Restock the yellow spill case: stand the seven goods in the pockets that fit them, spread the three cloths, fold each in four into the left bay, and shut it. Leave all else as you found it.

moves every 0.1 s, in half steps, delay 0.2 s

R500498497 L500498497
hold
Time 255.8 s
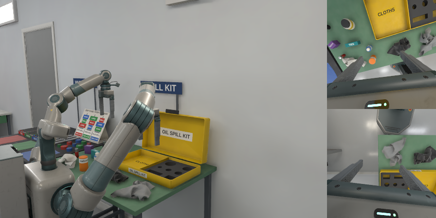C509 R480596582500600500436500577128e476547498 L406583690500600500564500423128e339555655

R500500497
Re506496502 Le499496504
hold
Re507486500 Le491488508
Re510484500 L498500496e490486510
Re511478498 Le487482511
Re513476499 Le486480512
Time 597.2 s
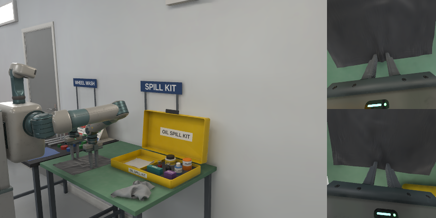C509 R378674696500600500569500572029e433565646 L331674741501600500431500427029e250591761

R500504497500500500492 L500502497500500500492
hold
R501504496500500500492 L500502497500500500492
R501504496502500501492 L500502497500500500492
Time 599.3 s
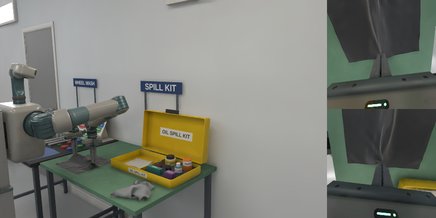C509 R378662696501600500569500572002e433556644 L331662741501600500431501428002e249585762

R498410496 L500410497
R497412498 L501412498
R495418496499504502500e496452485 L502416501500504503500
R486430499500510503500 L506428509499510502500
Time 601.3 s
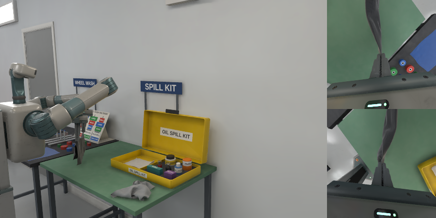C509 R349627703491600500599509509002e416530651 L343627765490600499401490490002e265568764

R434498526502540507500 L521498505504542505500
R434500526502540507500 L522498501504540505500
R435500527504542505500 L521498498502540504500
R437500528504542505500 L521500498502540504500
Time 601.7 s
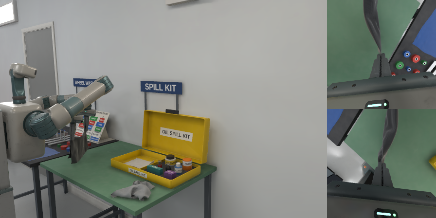C509 R338626707488599502598513486002e408528656 L346626768487599503402487514002e270567763

R436500530504542505500 L520500497504542505500e530494497
R434500529502540507500 L520500497502542507500e528490496
R435502527502540507500 L521498498504542505500
R437500528502542507500 L523500499502542504500
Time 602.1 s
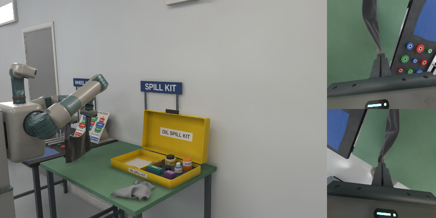C509 R327626712486599507592516463002e399526661 L350626768486599507408484536002e275567763

R439502525504540505500 L523500499502540504500
R453508517505534506500 L526508492502534507500
R473518503505526506500e471490509 L529518484504526508500
R505532484506516509500e504494498 L537532473507516508500
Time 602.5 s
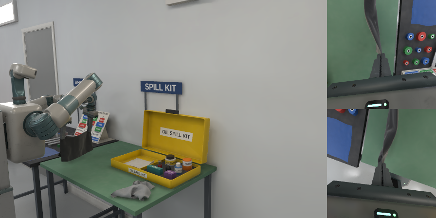C509 R317627718485598511580519443002e389524664 L353627768485598512420481557002e278565762

R528544469507508510500e529500491 L544544463508508509500
R542552459507502510500 L546552457508502509500
R546554454507500510500 L549554454508500509500e573518482
R547556453507500508500 L549554454507500508500e575508479
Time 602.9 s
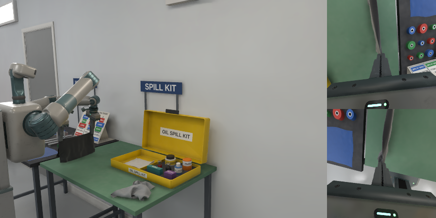C509 R315632717482597516572524435002e387522664 L359631765482597516428476565002e286566761

R548556451507500508500 L549554454506500505500e578508475
R548554451505500506500 L549554454506500505500e573518475
R551552451504500505500 L550552452505502504500e572526473
R551550451502500504500e563540489 L552550454505502504500
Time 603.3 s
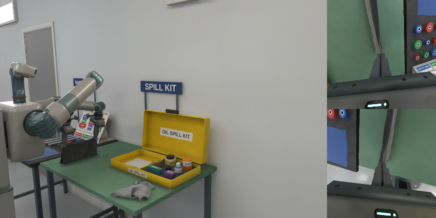C509 R323641710477595521571530436002e393522662 L367641758477595520429470564002e298568758

R552554449503500502500e578560488 L551552451
R552554449503500502500 L553552452503500502500
R551552451505500504500 L551552451503500502500
R551552451 L551552451505500504500
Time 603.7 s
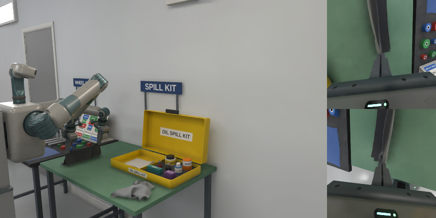C509 R331650703475594522570533437002e402527659 L375650751476594523430467563002e309573753

R550552450502500504500e577568470 L551550451
R547550453502500504500e568564468 L549548454503500502500
R542546459e568568465 L544542460
R538540461e570576459 L539540464
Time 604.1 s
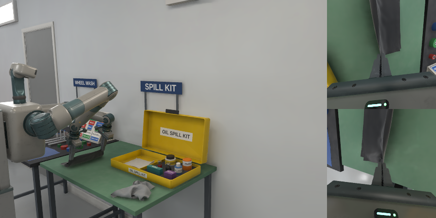C509 R340659695473593524569536438002e416539655 L383659743474593524431464562002e320578747

R536538464e561570461 L535536466
R533536465e558568458 L534536468
R532534467e555566456 L534534468
R527528473 L527528473
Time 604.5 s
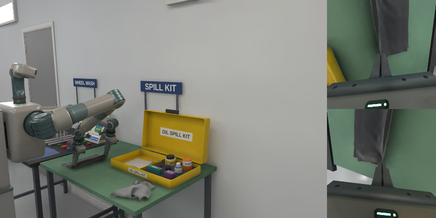C509 R347666689472593525569538438002e428550649 L391666737473593525431463562002e328583741

R520522480 L521520478
R511512486
R503506492
hold
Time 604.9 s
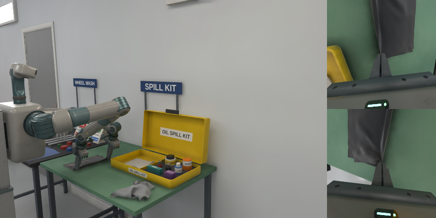C509 R352671684472593525569538438002e435559643 L396671732473593525431463562002e334587736

L498498499
L498498499502500501500
hold
hold
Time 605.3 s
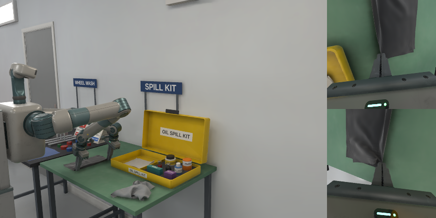C509 R353672683472593525569537438002e436560642 L396672732473593525431463562002e334588735

hold
hold
R494498501 L497498500
hold
hold
